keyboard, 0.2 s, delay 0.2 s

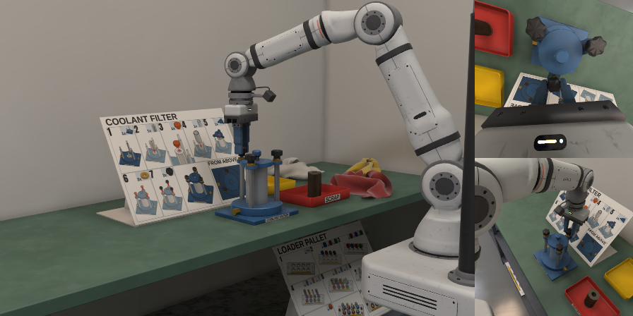R 9 229 1593, 0 100 0, -46 0 -89, 25. Camera 401, 0 16 99, 100 1 0

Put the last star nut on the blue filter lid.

> e24 x5
